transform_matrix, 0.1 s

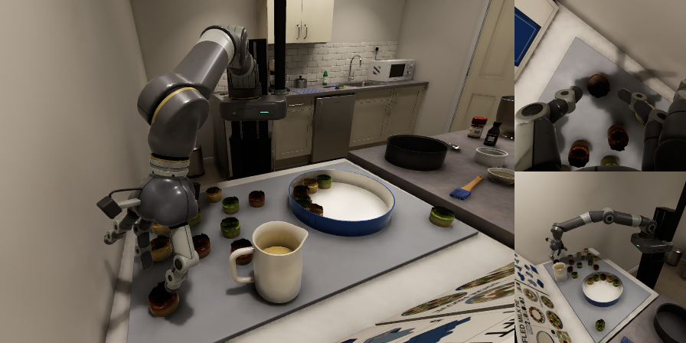R 884 -58 101, 23 -19 -95, -55 -83 4, 56, tips 0 -41 175, 30 122 159, 0 39 178, -30 124 157. Base. Camera 1183 153 435, -90 -9 -43, -8 100 -4
matrix: 0.803 -0.550 0.231 0.884 -0.516 -0.835 -0.193 -0.058 0.299 0.036 -0.953 0.101; gripper: 0.056; thumb: 0.000 -0.041 0.175; index: 0.030 0.122 0.159; middle: 0.000 0.039 0.178; ring: -0.030 0.124 0.157
base: 0.000 0.000 0.000

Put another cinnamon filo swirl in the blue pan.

matrix: 0.800 -0.548 0.244 0.890 -0.513 -0.836 -0.196 -0.061 0.311 0.031 -0.950 0.072; gripper: 0.057; thumb: 0.000 -0.041 0.176; index: 0.030 0.126 0.156
